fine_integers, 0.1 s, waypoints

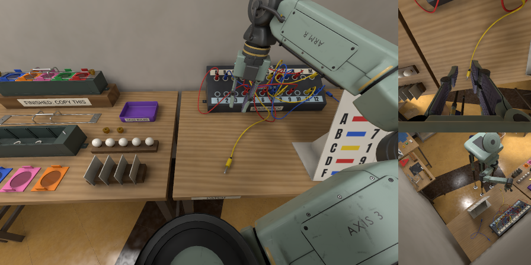R 640 -146 1015, -2 9 -100, -27 -96 -8, 28. Base. Head -2 47. Camera 235 -3 1313, 68 -2 -73, -3 -100 0
64007,-14560,101491,-30277,4185,562,2835,0,0,0,-340,8202

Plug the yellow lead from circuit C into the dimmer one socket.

61119,-14162,99391,-30659,6056,3657,2835,0,38,-1,-255,8185
